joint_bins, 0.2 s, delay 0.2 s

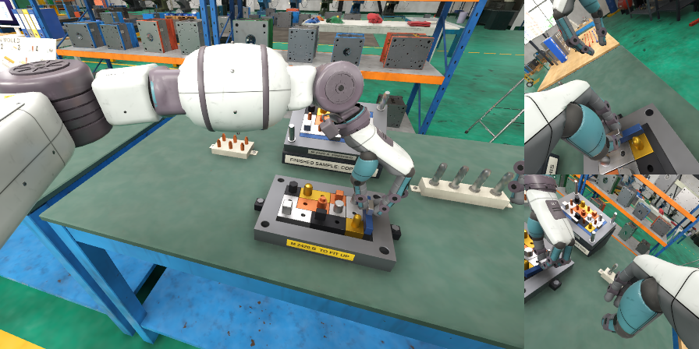R joints 147 78 -95 130 78 -72 46, 624 -301 172, 0 0 -100, 98 18 0, 23, tips 21 36 153, 33 79 155, 9 80 155. L joints 128 32 -90 103 108 -56 -20, 671 -92 72, -7 -2 -100, -5 100 -2, 6, tips 21 -43 153, 34 -68 155, 9 -71 154. Torso joints 282. Base. Camera 260 25 424, 76 23 -61, 29 -96 0

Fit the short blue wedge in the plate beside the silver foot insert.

128 128 128 128 128 128 128 49 128 128 128 128 128 128 128 128 128 127 129 128 130 123 130 129 0 128 128 128 128 128 128 128 128 128 128 128 128 128
